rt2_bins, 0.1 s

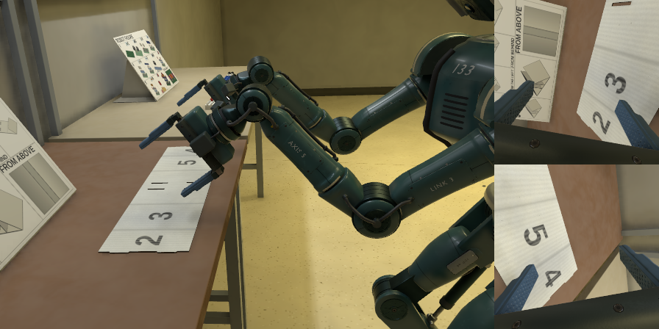R 692 -161 109, 81 3 -58, 58 0 81, 110. L 685 179 110, 82 3 -57, -58 0 -82, 110. Base. Camera 456 958 414, 9 -93 -36, -100 -8 -4

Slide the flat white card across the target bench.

0 139 130 120 129 125 128 0 138 130 120 128 127 128 0 128 128 128
